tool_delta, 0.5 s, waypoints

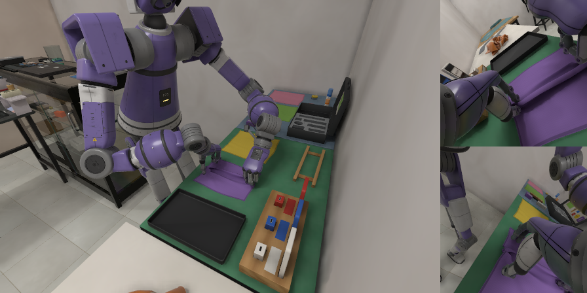R -53 525 655, 0 100 1, 50 -1 87, 64, tips 15 7 125, 24 86 125, 6 87 125, -10 40 66. L 99 534 569, 0 100 0, 50 0 87, 0, tips 17 -35 123, 25 -46 124, 3 -44 123, -10 -43 56. Base. Camera 1351, -1 55 83, 100 2 0

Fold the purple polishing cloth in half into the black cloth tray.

R498498514501499500501t500500500i500500500m500500500r500500500 L500500500t501486495i495508496m502506497r500500500 B500500500
